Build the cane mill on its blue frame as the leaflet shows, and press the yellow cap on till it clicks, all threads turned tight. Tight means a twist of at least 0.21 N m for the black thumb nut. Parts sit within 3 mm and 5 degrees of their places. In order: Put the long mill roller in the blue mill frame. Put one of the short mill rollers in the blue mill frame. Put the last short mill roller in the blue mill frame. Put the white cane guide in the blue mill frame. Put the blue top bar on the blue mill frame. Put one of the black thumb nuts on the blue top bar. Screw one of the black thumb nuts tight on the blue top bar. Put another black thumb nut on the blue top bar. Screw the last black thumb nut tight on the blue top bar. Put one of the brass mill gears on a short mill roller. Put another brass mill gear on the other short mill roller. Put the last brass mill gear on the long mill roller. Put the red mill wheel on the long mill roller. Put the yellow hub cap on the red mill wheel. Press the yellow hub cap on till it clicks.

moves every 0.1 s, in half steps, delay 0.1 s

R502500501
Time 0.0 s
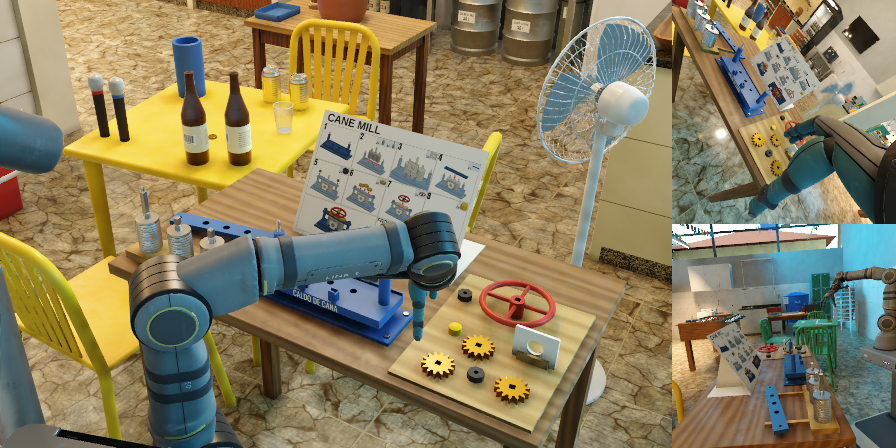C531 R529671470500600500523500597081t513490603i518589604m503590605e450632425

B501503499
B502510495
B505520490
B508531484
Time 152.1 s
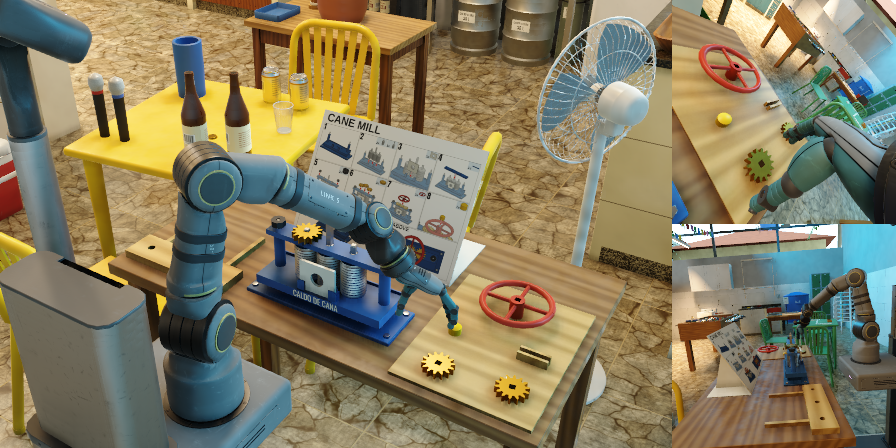C531 R540722524500600500594500467081t513491604i518587605m504588605e454634509

R525570475500518500500
R515552485501510498500
hold
R503516499
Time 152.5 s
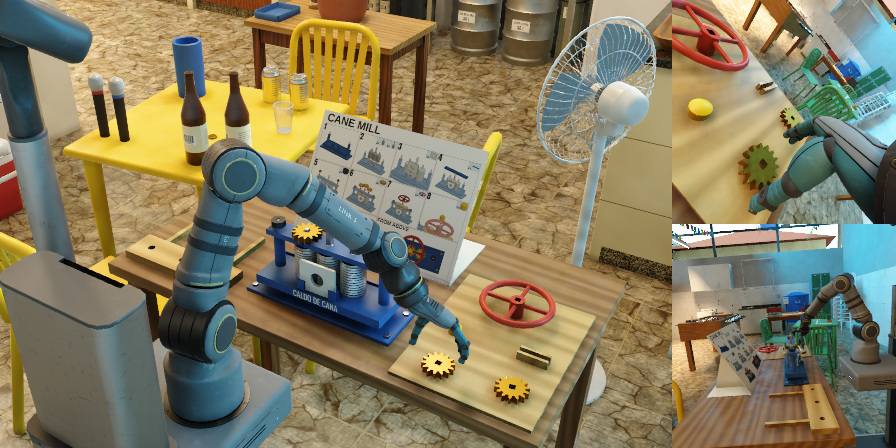C531 R544733520500600500590500457081t513491604i518587605m504588605e459638518

hold
hold
hold
hold
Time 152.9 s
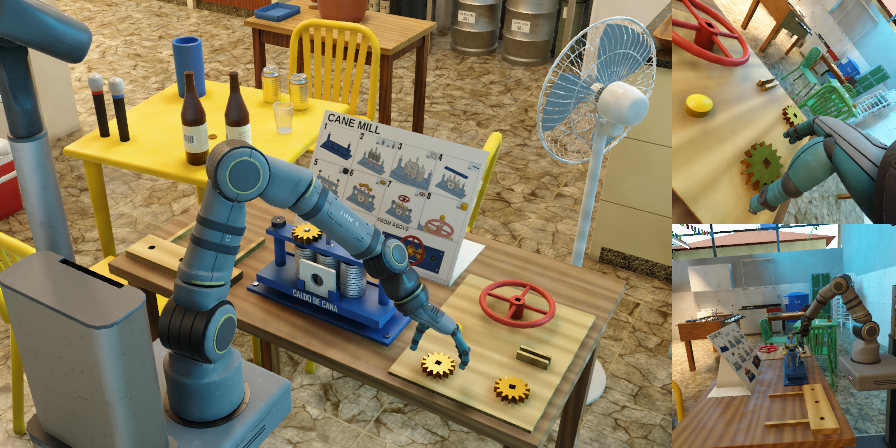C531 R544735520500600500590500457081t513491604i518587605m504588605e459639519

R502512501t500509501i500495501m500496500
R502524501
R502534501i500496500m500496500
R502534501t500505500i500497500m500496500
R502524501t500505500i500497500m500495500
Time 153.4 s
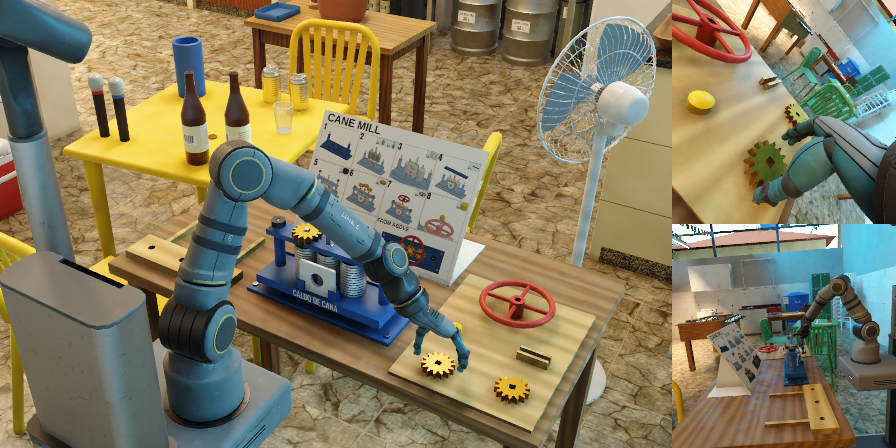C531 R545738520500600500590500457070t513500605i518582606m504584605e461641522

R501514498t500505500i500496500
Rt500506500m500495500
Rt500505500i500497500m500495500
Rt500505500i500497500m500495500
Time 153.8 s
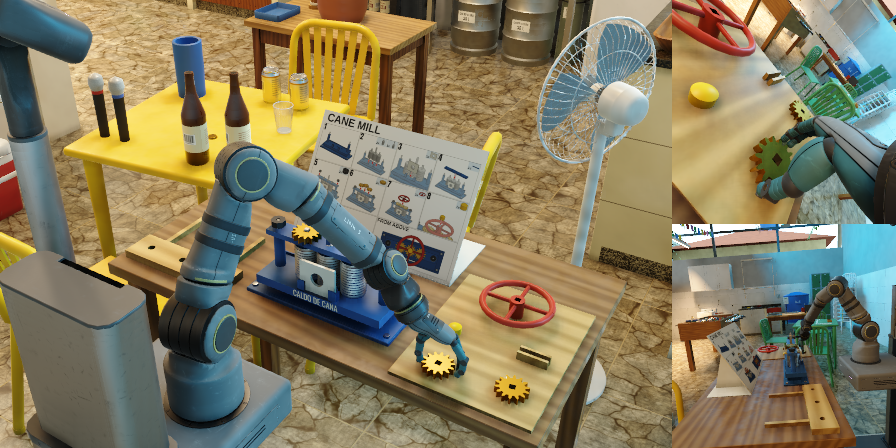C531 R545741520500600500590500457060t513506604i518578606m504578605e462642523

Rt500499500i500497500m500495500
Rt500499500i500497500m500495500
Ri500497500m500495500
Ri500497500m500495500
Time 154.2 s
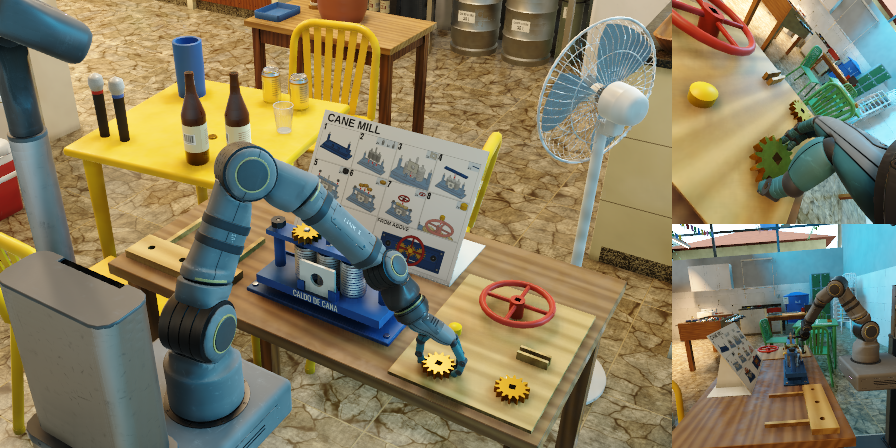C531 R545741520500600500590500457054t513506604i518574606m504572605e462642523

Ri500497500m500495500
Ri500497500m500495500
Ri500497500m499500500
Ri500496500
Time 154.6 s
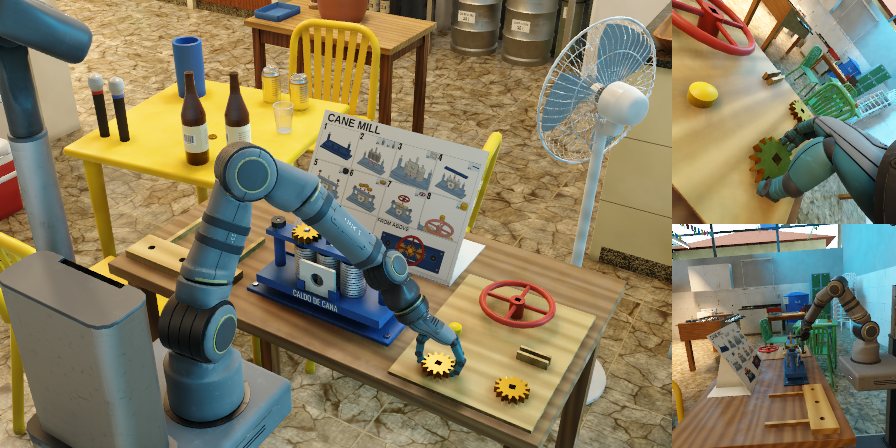C531 R545741520500600500590500457051t513505604i518570606m503569606e462642523

hold
Rt500505500i500499499m500497499
Rt500513499i500494499m500494499
R498490504t501520498i500489499m501492498
R496472507t501519498i500489499
R490448515500498500500t501520497i500487498m500490498
R480424526500496500500t501520497
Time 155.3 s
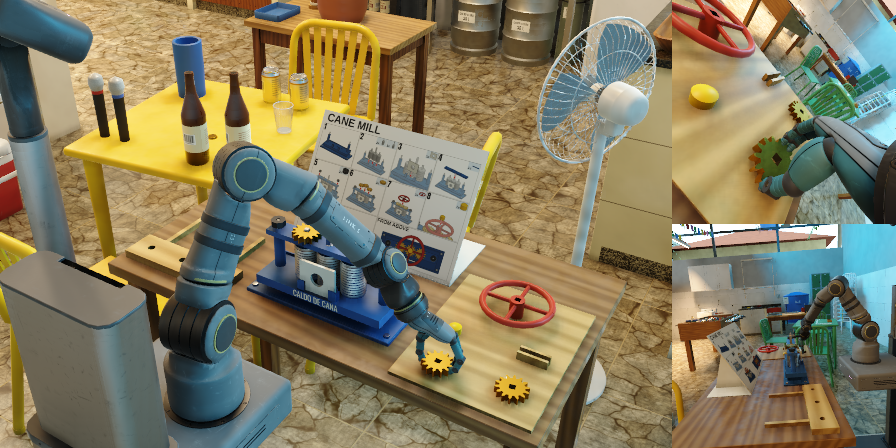C531 R544738521500600500590500457045t513509604i518567605m504567605e460640521

R470404536500494500500m500490498
R462390546500492500500t501521497
R457384552500492500500
R453384554499492502500
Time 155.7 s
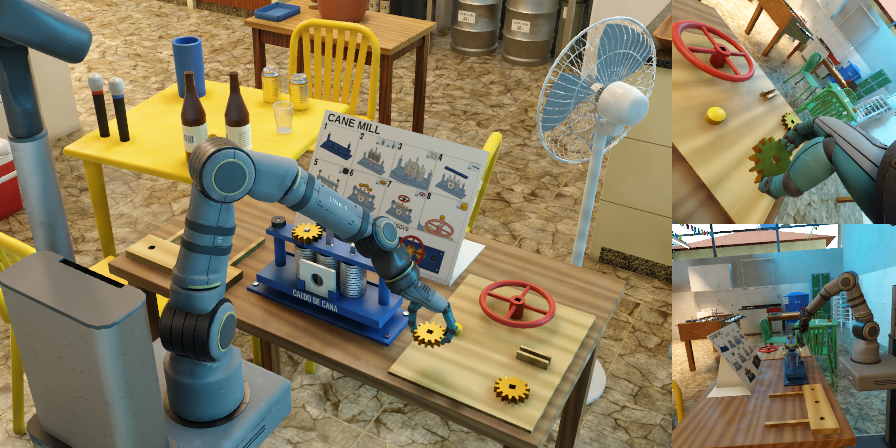C531 R539722527500600500592500460045t513509605i518567605m504566605e452634509

R451386558499490502500
R447388562499490502500
R441394569500488500500
R436402575500488500500
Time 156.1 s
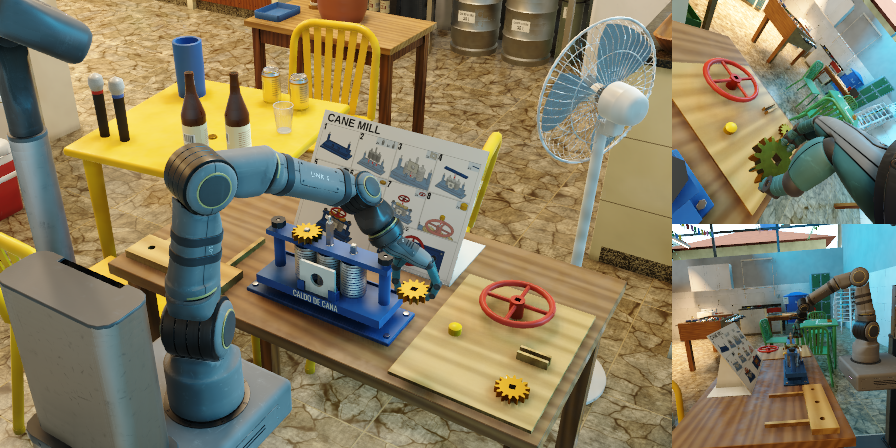C531 R531705537500600500594500465044t513509605i518567605m504566605e447632497

R431418584500486500500
R425438591500486500500
R419464598502486501500
R417490598502486501500
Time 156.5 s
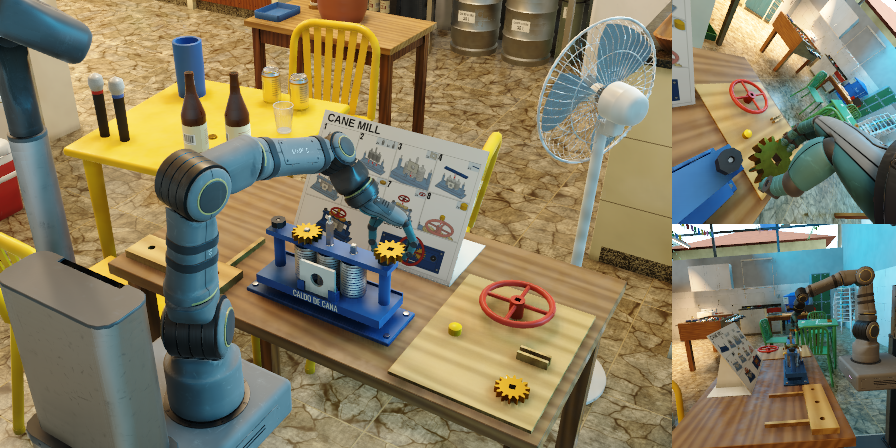C531 R520694551500600500596500472044t513509605i518567605m504566605e446632495

R422512592502486501500
R434528578500486500500
R451534558
R469534538499494502500
